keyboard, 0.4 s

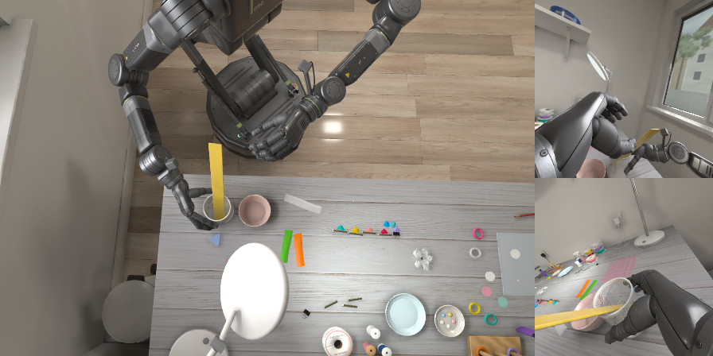R -152 992 116, 86 50 -10, -12 0 -99, 96, tips 15 -8 124, 21 102 125, 4 104 125, -12 102 122, -27 99 105. L -25 776 259, -90 37 -23, 1 55 84, 45, tips 15 -17 124, 21 -77 125, 4 -77 125, -12 -78 122, -28 -80 109. Camera 1056, 0 98 21, 100 0 0

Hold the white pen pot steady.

R> a60 r10 w7 thumb 0 -1 -1 index 0 1 -1 middle 0 -1 1 ring 0 4 -1 little -1 1 0 L> x1
